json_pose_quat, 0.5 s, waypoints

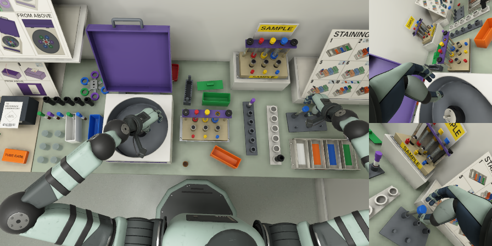R 533 -389 148, 1 1 -100, 100 2 1, 32, tips 13 17 105, 19 62 106, 5 62 106, -8 34 56. L 427 201 214, 0 -1 -100, -78 63 -1, 34, tips 13 -16 104, 20 -63 105, 5 -63 106, -8 -34 55. Base. Camera 228 81 1036, 25 1 -97, 4 -100 0
{"right": {"position": [0.533, -0.389, 0.148], "rotation": [0.001, -0.701, -0.713, -0.006], "gripper": 0.032, "thumb": [0.013, 0.017, 0.105], "index": [0.019, 0.062, 0.106], "middle": [0.005, 0.062, 0.106], "ring": [-0.008, 0.034, 0.056]}, "left": {"position": [0.427, 0.201, 0.214], "rotation": [0.004, 0.430, -0.903, 0.006], "gripper": 0.034, "thumb": [0.013, -0.016, 0.104], "index": [0.020, -0.063, 0.105], "middle": [0.005, -0.063, 0.106], "ring": [-0.008, -0.034, 0.055]}, "base": [0.000, 0.000, 0.000]}

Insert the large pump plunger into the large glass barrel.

{"right": {"position": [0.536, -0.393, 0.132], "rotation": [0.002, -0.698, -0.716, -0.006], "gripper": 0.033}, "left": {"thumb": [0.013, -0.016, 0.105], "middle": [0.005, -0.063, 0.105]}}
